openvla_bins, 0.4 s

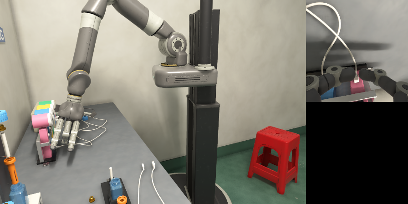R -373 170 900, -21 98 2, 28 8 -96, 5, tips 0 -15 158, 30 125 157, 0 13 160, -30 124 158. Base. Camera 462, -4 -96 -28

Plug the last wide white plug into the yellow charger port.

145 123 134 128 128 128 9 128 128 128 128 128 128 128 128 128 128 128 128 128 128 128
